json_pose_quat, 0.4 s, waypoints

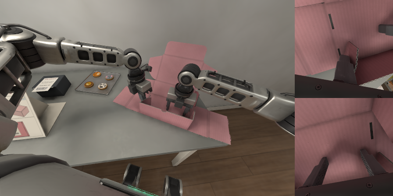R 427 -45 15, 0 0 -100, -15 -99 0, 72. L 415 117 50, -7 -21 -98, -55 -81 21, 0. Base. Head 15 48. Camera 115 20 417, 65 17 -74, 25 -97 0
{"right": {"position": [0.427, -0.045, 0.015], "rotation": [0.000, 0.997, -0.076, 0.002], "gripper": 0.072}, "left": {"position": [0.415, 0.117, 0.050], "rotation": [0.109, 0.951, -0.289, -0.004], "gripper": 0.000}, "base": [0.000, 0.000, 0.000], "head": [0.257, 0.830]}

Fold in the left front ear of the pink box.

{"right": {"position": [0.427, -0.046, 0.006], "rotation": [0.001, 0.997, -0.075, 0.001]}, "left": {"position": [0.385, 0.079, 0.029], "rotation": [0.170, 0.943, -0.285, 0.025]}}
